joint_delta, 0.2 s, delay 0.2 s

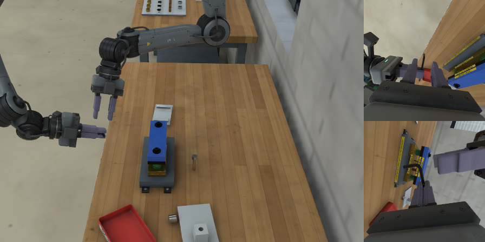R joints 17 42 -55 73 -52 38 64, 325 -123 170, -7 95 -29, -40 24 88, 6. L joints 8 8 -85 100 45 -70 48, 260 -117 189, 40 -24 -88, -7 95 -29, 36. Torso joints 729. Base. Camera 1294 -39 963, -78 13 -62, 15 99 2

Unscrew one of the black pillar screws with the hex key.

R500500500501501499500495 L476491540468451538511500 B500500500
